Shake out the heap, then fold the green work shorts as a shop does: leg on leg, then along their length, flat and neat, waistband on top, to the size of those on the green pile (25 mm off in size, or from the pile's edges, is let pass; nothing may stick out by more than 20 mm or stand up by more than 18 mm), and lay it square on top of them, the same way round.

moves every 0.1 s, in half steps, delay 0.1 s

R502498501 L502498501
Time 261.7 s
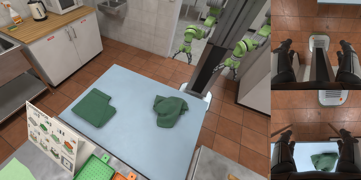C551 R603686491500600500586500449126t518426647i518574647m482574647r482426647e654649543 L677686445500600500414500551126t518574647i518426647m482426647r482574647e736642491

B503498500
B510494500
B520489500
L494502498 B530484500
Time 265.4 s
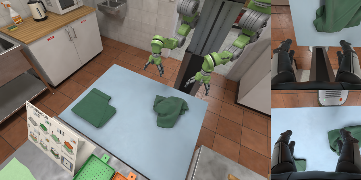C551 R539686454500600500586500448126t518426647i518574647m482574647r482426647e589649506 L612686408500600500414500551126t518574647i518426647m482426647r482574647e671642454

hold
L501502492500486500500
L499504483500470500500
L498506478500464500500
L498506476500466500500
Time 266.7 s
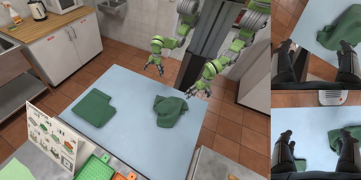C551 R539686454500600500586500448126t518426647i518574647m482574647r482426647e589649506 L611690395500600501401500484126t518574647i518426647m482426647r482574647e664647446

L498506478499466498500
L498506478499466498500
L498504478498466501500
L498504478498466501500
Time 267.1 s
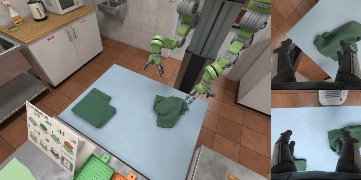C551 R539686454500600500586500448126t518426647i518574647m482574647r482426647e590649506 L610691390500600500409500459126t518574647i518426647m482426647r482574647e662649443

L499506480500466500500
L499506480500464500500
L498504478498464501500
L498504478498466501500
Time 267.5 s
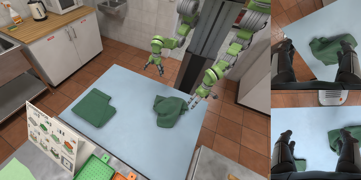C551 R539686454500600500586500448126t518426647i518574647m482574647r482426647e590649506 L609693384500600500425500434126t518574647i518426647m482426647r482574647e660650439

L499504477500466500500
L499506477500466500500
L498506478498466501500
L498504481498468501500
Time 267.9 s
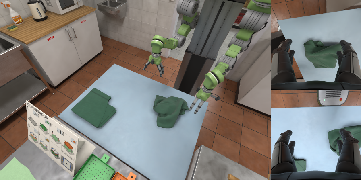C551 R539686454500600500586500448126t518426647i518574647m482574647r482426647e590649506 L609694380500600500441500419126t518574647i518426647m482426647r482574647e658652436

L500502487500480500500
L502500496500492500500
hold
L503498503
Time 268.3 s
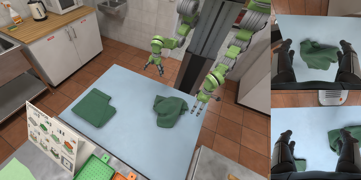C551 R539686454500600500586500448126t518426647i518574647m482574647r482426647e590649506 L609695378500600500449500414126t518574647i518426647m482426647r482574647e657652435

hold
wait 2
L503498503
hold
hold
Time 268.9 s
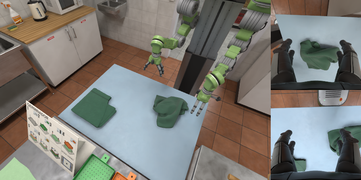C551 R539686454500600500586500448126t518426647i518574647m482574647r482426647e590649506 L609695378500600500449500414126t518574647i518426647m482426647r482574647e657652435

hold
L497506497500516500500t500494500i500506500m500506500r500494500
L494514492500532500500t500489500i500511500m500511500r500489500
L490518490500538500500t500488500i500512500m500512500r500488500
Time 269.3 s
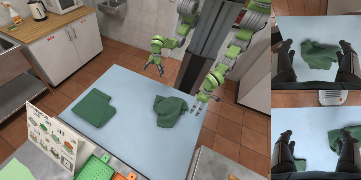C551 R539686454500600500586500448126t518426647i518574647m482574647r482426647e590649506 L608696377500600501440501420120t518568647i518432647m482432647r482568647e656652434

L490518490498538501500t500491500i500511500m500511500r500489500
L491516492498536501500t500494500i500511500m500511500r500489500
L492516491498536501500t500495500i500511500m500511500r500489500
L492516491498538501500t500495500i500511500m500511500r500489500
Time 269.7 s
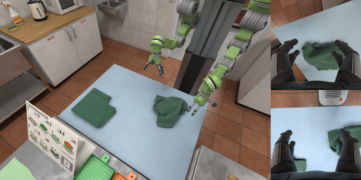C551 R539686454500600500586500448126t518426647i518574647m482574647r482426647e590649506 L605700375500600500420500440096t518558647i518446647m482446647r482554647e655652432

L492518491500538500500t500493500i500511500m500511500r500489500
L491516492500536500500t500492500i500511500m500511500r500489500
L491516492498536501500t500492500i500511500m500511500r500489500
L490518490498536501500t500492500i500512500m500512500r500488500
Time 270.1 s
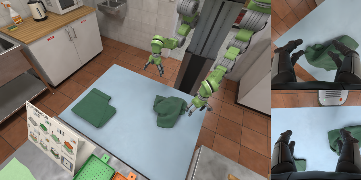C551 R539686454500600500586500448126t518426647i518574647m482574647r482426647e590649506 L603704373500600500407500464074t518549647i518459647m482459647r482541647e653652431

L491518492498536501500t500491500i500505500m500505500r500495500
L492516491498538501500t500491500i500505500m500505500r500495500
L492516491500538500500t500490500
L492516491500536500500t500497500i500507499m500507499r500493499
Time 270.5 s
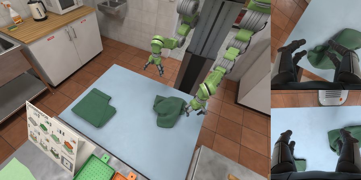C551 R539686454500600500586500448126t518426647i518574647m482574647r482426647e590649506 L601708371500600500400500492056t518538647i518466647m482466647r482534647e651651429

L490516490498536501500t500488498i500521495m500521495r500479495
L491518492498538501500t500498500i500501500m500501500r500499500
L491516492498538501500t500498500i500495501m500495501r500505501
L492516491500536500500i500489502m500489502r500511502
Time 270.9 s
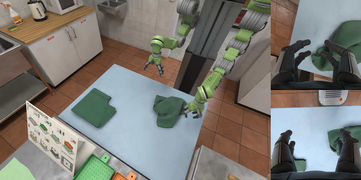C551 R539686454500600500586500448126t518426647i518574647m482574647r482426647e590649506 L599712368500600500402500520043t518532647i518473646m482473646r482527646e649651427

L491520492500536500500t500501500
L492532496498530501500
L491546502498526501500
L490552503498524501500
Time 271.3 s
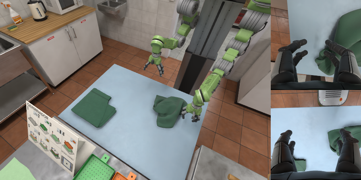C551 R539686454500600500586500448126t518426647i518574647m482574647r482426647e590649506 L597719367501600500409500542049t518533647i518467647m482467647r482533647e647651425

L488548504498520501500
L485534510498512501500
L479518515
L477508516
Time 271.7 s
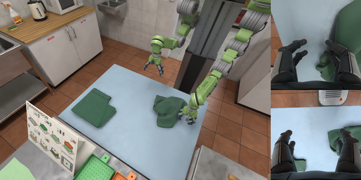C551 R539686454500600500586500448126t518426647i518574647m482574647r482426647e590649506 L592728369500600500414500551049t518533647i518467647m482467647r482533647e645651424

L478508518501500502500
L477504516
L477500516
L479500515
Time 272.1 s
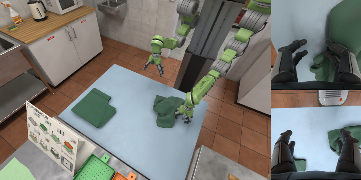C551 R539686454500600500586500448126t518426647i518574647m482574647r482426647e590649506 L588729372500600500414500551049t518533647i518467647m482467647r482533647e642651425

L480498514
L479498515
L480500516
L479500515
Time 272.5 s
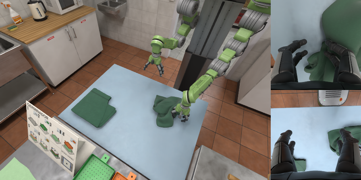C551 R539686454500600500586500448126t518426647i518574647m482574647r482426647e590649506 L583729375500600500414500551049t518533647i518467647m482467647r482533647e640650425

L480498514
L488498510r500501500
hold
hold
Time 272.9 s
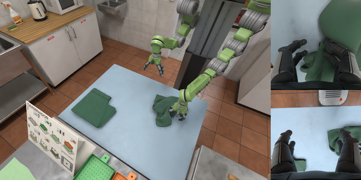C551 R539686454500600500586500448126t518426647i518574647m482574647r482426647e590649506 L580729377500600500414500551049t518533647i518467647m482467647r482532646e638650425

hold
L498502504r500502500
L494506505
L489508506
L489510506r500502501
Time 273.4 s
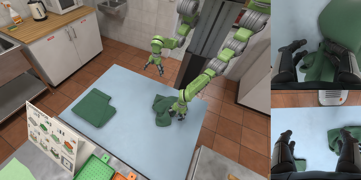C551 R539686454500600500586500448126t518426647i518574647m482574647r482426647e590649506 L578730377500600500414500551049t518533647i518467647m482467647r482532646e636649425

L494510505
L500510503r500503501
L503510503
L503512503
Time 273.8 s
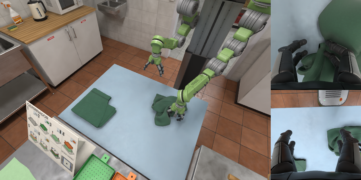C551 R539686454500600500586500448126t518426647i518574647m482574647r482426647e590649506 L577732378499600500414499551049t518532646i518467647m482467647r482532647e635649424

Lt500501500
L504508502499500498500
Lt500502501r500505501
hold
Lt500499501i500503500m500503500r500500501
Lt500495500i500505500m500505500r500496500
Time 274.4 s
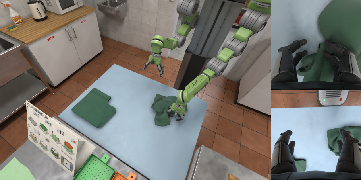C551 R539686454500600500586500448126t518426647i518574647m482574647r482426647e590649506 L577732378499600500414499551049t518532647i518467647m482467647r482531646e635649424

Lt500495500
Lt500494500i500505500m500505500r500496500
Lt500495500i500505500m500505500r500496501
Lt500495500i500505500m500505500
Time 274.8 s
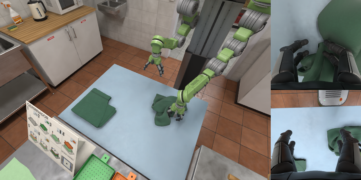C551 R539686454500600500586500448126t518426647i518574647m482574647r482426647e590649506 L577732378499600500414499551037t518527647i518473647m482473647r482528646e635649424

Lt500494500i500505500m500505500r500496501
Lt500495500i500505500m500505500r500496500
Lt500495500i500505500m500505500r500495500
Lt500495500i500505500m500505500
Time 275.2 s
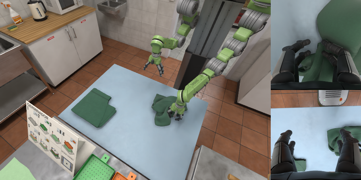C551 R539686454500600500586500448126t518426647i518574647m482574647r482426647e590649506 L577732378499600500414499551026t518520647i518479647m482479647r482525646e635649424

Lt500495500i500505500m500505500r500496500
Lt500494500i500505500m500505500r500496501
Lt500494500i500505500m500505500
Lt500494500i500505500m500505500r500496501
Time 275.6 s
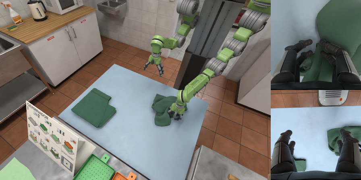C551 R539686454500600500586500448126t518426647i518574647m482574647r482426647e590649506 L577732378499600500414499551014t518515647i518484647m482484647r482521646e635649424

Lt500494500i500505500m500505500r500495500
Lt500494500i500505500m500505500r500495500
Lt500494499i500505500m500505500r500495500
Lt500494499i500505500m500505500r500495500
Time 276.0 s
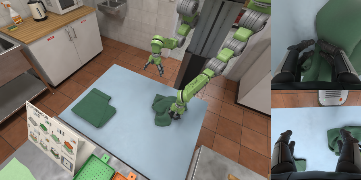C551 R539686454500600500586500448126t518426647i518574647m482574647r482426647e590649506 L577732378499600500414499551002t518508647i518490647m482489647r482517646e635649424

Lt500494500i500505500m500506500
Lt500495500i500505500m500506500r500496501
Lt500495499i500506499m500507499r500495500
Li500508499m500508499r500495500
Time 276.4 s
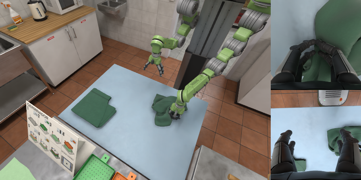C551 R539686454500600500586500448126t518426647i518574647m482574647r482426647e590649506 L577732378499600500414499551000t518504648i518493648m482493648r482514647e635649424

Lt500493496i500510495m500511495r500492497
Lt500481490i500526485m500526485r500476488
Lt500471482i500539472m500538472r500463477
Lt500468479i500543467m500537470r500463475
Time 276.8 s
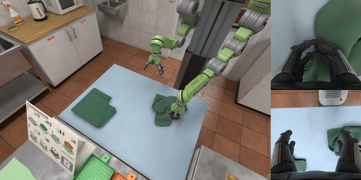C551 R539686454500600500586500448126t518426647i518574647m482574647r482426647e590649506 L577732378499600500414499551000t518503647i518493648m482499646r482508645e635649424

Lr500464475
Lt500470479
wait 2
L507496502
L508488501
L506480498
